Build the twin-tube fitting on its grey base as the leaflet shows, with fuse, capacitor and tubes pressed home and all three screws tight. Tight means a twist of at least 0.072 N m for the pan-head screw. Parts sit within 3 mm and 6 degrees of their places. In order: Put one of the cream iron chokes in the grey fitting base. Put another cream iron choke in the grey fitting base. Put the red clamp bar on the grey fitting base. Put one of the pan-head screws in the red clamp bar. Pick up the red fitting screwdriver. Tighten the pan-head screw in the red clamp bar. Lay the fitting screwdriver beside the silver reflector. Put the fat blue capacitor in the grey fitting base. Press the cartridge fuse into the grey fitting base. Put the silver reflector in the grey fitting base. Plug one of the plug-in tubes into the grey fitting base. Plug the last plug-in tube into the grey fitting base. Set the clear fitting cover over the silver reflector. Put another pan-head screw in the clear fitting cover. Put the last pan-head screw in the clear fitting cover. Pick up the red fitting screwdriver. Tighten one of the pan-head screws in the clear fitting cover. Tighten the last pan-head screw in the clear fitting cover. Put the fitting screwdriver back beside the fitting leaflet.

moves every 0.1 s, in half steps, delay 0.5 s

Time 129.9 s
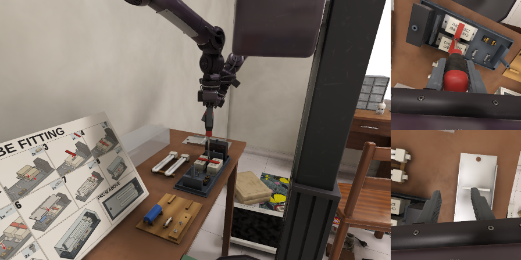C520 R511577498458591507515500599046e588465529 L514566446501600500489500401029e464461404

L503498495500402500500
L503500496500400500500
L503500496500400500500e497520493
L503498496500400500500e497508495
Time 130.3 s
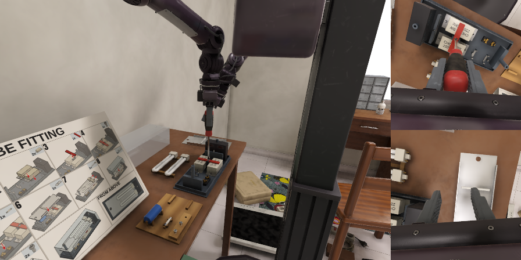C520 R511577498459591506515500599046e588465529 L514565446501600500495500400029e464461403

L503498496500400500500e502498502
L503500496500400500500e502498502
L505498497500400500500e502506500
L505498497500400500500e502500502
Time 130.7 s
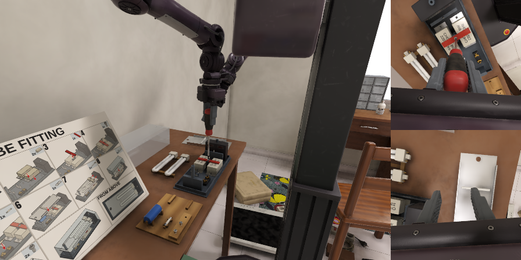C520 R511577498458591507515500599046e589465529 L514564446500600500568500426029e463468400

L503500496500400500500e505502505
L502498498500400500500e503496505
L502498498500400500500
L502500498500400500500e505502505
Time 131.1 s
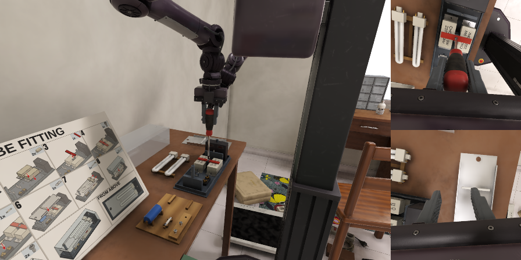C520 R511577498458591507515500599046e588464529 L514564445500600500600500494029e463469400

L502500498500400502500
L502500500500408502500
L502506498500442500500
L501510496500488500500
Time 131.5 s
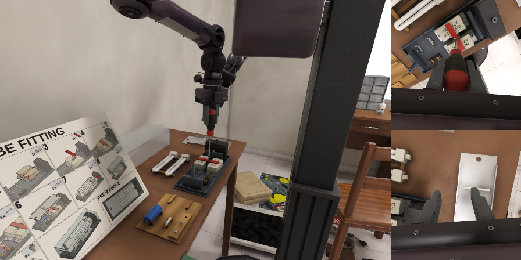C520 R511577498458591507515500599046e589465529 L515564445500600500582500558029e463469401

L501508496500538500500
L501506494500576498500
L501506494500594498500
L501506494500594500500
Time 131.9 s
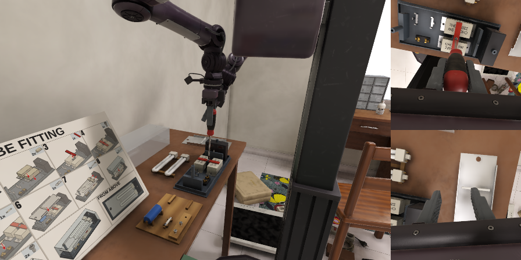C520 R511577498458591507515500599046e589465529 L515564446500600500520500598029e463472400

L501506494500560500500
hold
hold
hold
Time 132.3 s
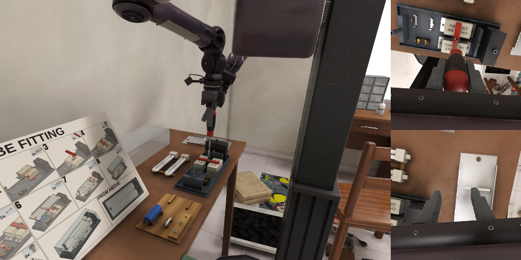C520 R511577498458591507515500599046e589465529 L515565446500600500547500588029e463469401

L501506496500502500500
L501504496500510500500
L501504496500542500500
L501504496500576500500
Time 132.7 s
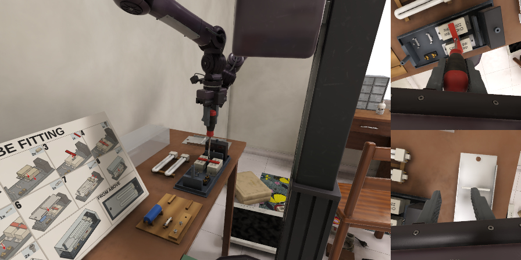C520 R511577498458591507515500599046e589465529 L515565446500600501575500567029e463467402

L499504496500594500500
L499504496500590500500e502494502
L499504494500556500500
L501504494500520500500
L501504496
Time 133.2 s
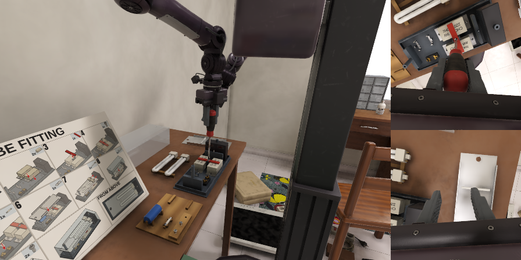C520 R511577498458591507515500599046e589465529 L515565446500600501587500549029e464464403

hold
hold
L501504496500490500500
L501500496500480500500
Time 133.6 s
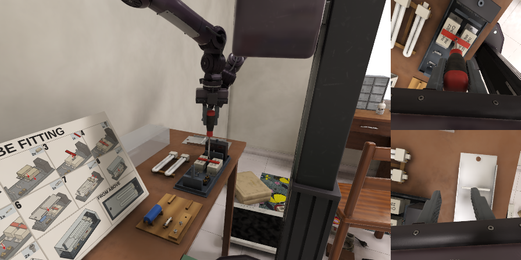C520 R511577498458591507515500599046e589465529 L514565445500600501600500500029e464462403

L499492496500484500500
L499478496500492500500
L501452496
L503438496
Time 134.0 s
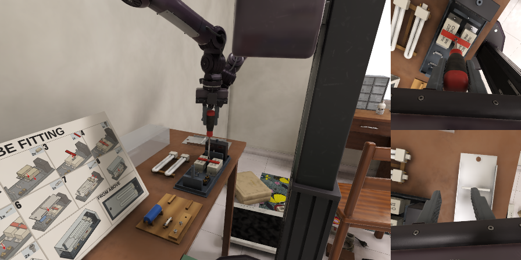C520 R511577498458591507515500599046e589465529 L514565446500600501600500500029e464462403

L503458496
hold
L500498498
hold
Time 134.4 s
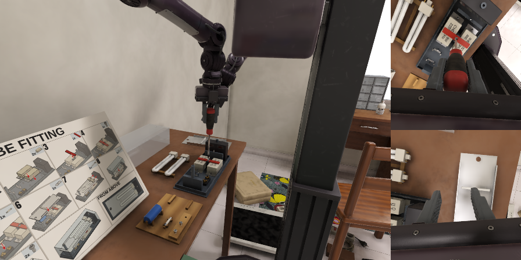C520 R511577498458591507515500599046e589465529 L514560445500600501599500511029e463461402

hold
hold
L503516496
L503534496
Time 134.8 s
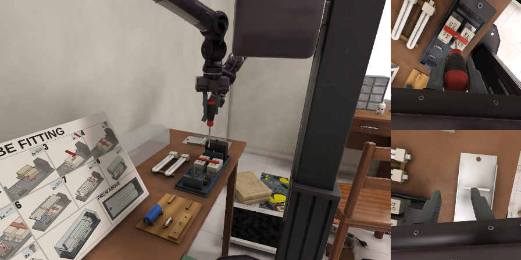C520 R511577498458591507515500599046e589465529 L514555445500600501599500510029e462458401

L503540496498500498500
L502536498
L500522498
hold
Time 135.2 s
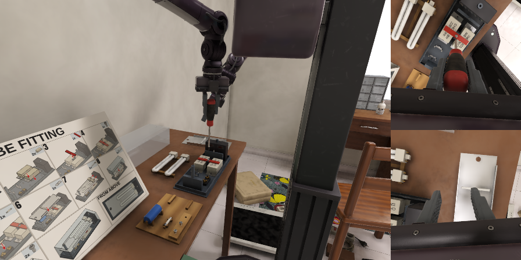C520 R511577498458591507515500599046e589465529 L514556445500600501599500510029e463459402

hold
hold
hold
L498500498
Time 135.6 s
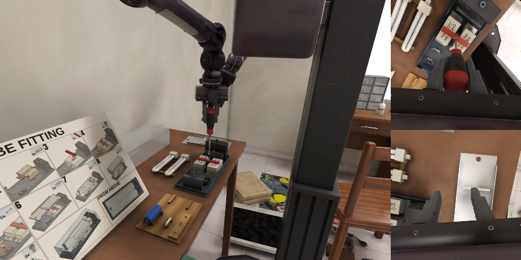C520 R511577498459591507515500599046e589465529 L515564445501600500599499510029e463463402

L498504498
L500508498
L500510498
L501510496
hold
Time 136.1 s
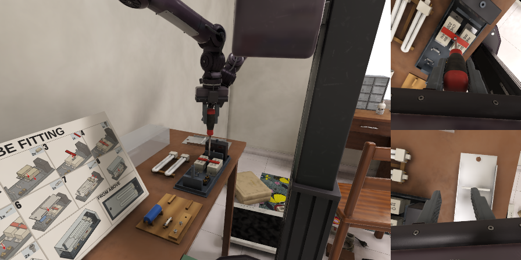C520 R511577498458591507515500599046e589465529 L514564445501600500599499510029e463463402

hold
hold
L501506496
L501504496500506500500
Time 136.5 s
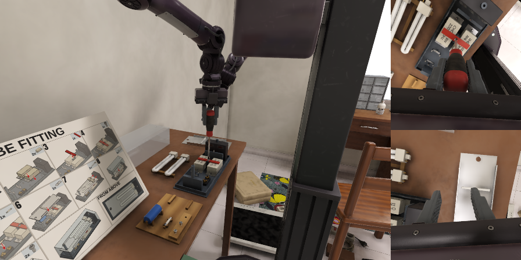C520 R511577498458591507515500599046e589465529 L514565446501600500599499510029e464464402

L501504496500540500500
L501504496500576500500e505486507
L501504496500592500500e502496502
L499504496500590500500
L499502496500556500500
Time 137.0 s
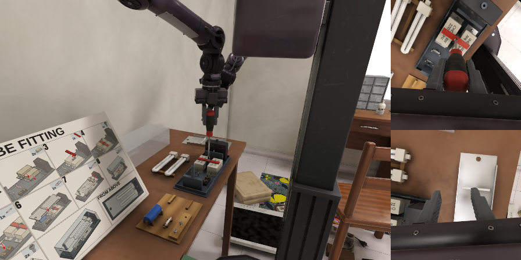C520 R511577498458591507515500599046e589465529 L514565446501600500600499509029e464464402

L501502496500520500500
hold
hold
hold
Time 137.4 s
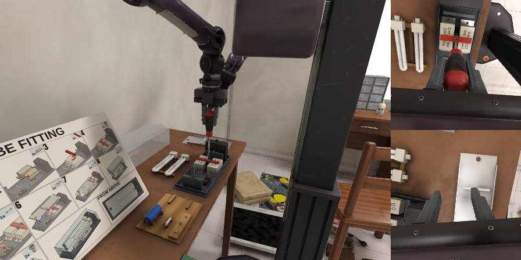C520 R511577498458591507515500599046e589465529 L514566446501600500590500456029e464462403

L501504496500508500500e498510498
L501504496500542500500e497518495
L499504496500578500500e498508498
L498504498500594500500e500504500
L500504498500592500500
